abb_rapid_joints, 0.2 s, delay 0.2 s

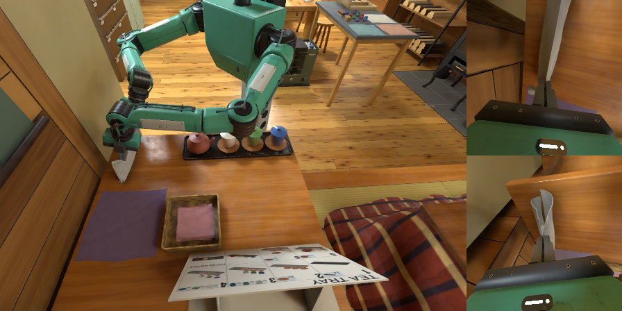R joints 75 25 -82 99 -132 75 22, 673 -21 107, 53 15 -83, -71 62 -34, 2. L joints 79 23 -78 70 76 -73 -86, 771 95 104, 25 -22 -94, -71 61 -34, 2. Torso joints 530. Base. Camera 837 745 725, -46 -45 -76, -72 69 2
T_ROB_R: MoveAbsJ [74.7,24.8,-81.9,98.9,-132.3,75.4,21.8], vmax, fine, tool0;
T_ROB_R: g_MoveTo 2.0;
T_ROB_L: MoveAbsJ [78.6,23.1,-78.5,69.6,76.2,-73.1,-85.5], vmax, fine, tool0;
T_ROB_L: g_MoveTo 2.1;
Set_torso [530.0];
Set_base [0.0,0.0,0.0];

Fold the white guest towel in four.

T_ROB_R: MoveAbsJ [72.6,23.3,-83.3,100.6,-135.6,76.1,25.3], vmax, fine, tool0;
T_ROB_R: g_MoveTo 2.9;
T_ROB_L: MoveAbsJ [76.3,26.9,-78.8,75.0,74.9,-71.8,-83.8], vmax, fine, tool0;
T_ROB_L: g_MoveTo 2.7;
